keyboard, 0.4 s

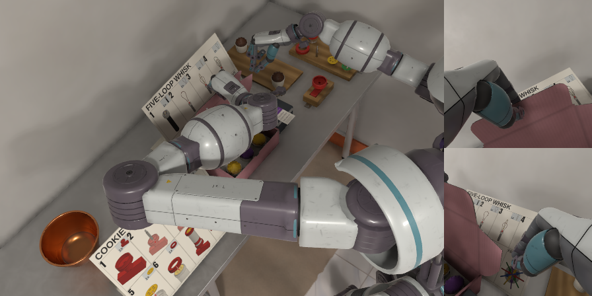R -1 1144 1166, -44 87 -24, -87 -34 35, 0, tips 20 47 153, 27 62 154, 9 54 86. L -114 1050 970, -32 81 49, 63 57 -53, 0, tips 22 -50 151, 25 -67 155, 9 -54 83. Base. Camera 2159, -8 81 58, 99 10 0

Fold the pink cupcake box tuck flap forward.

R> thumb 0 -1 -1 L> d14 f26 s12 i11 j13 index 0 1 -1 middle 0 -1 -2
